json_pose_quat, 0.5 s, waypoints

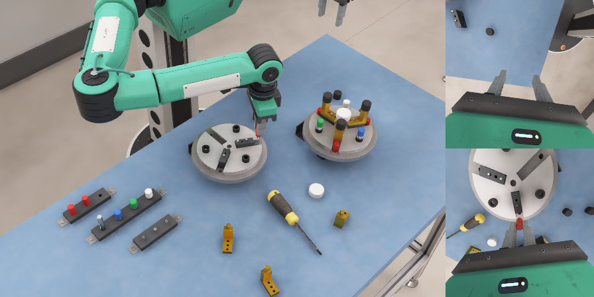R 538 -180 130, 0 0 -100, -88 48 0, 15. L 394 238 198, 0 0 -100, -100 0 0, 56. Base. Camera 1193 -871 1116, -50 43 -75, 66 75 0
{"right": {"position": [0.538, -0.180, 0.130], "rotation": [0.000, -0.508, 0.861, 0.001], "gripper": 0.015}, "left": {"position": [0.394, 0.238, 0.198], "rotation": [0.001, -0.708, 0.706, -0.001], "gripper": 0.056}, "base": [0.000, 0.000, 0.000]}

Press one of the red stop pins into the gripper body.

{"right": {"position": [0.537, -0.182, 0.127], "rotation": [0.001, -0.504, 0.864, 0.001], "gripper": 0.000}, "left": {"position": [0.394, 0.239, 0.198], "rotation": [-0.002, -0.704, 0.710, -0.001]}}
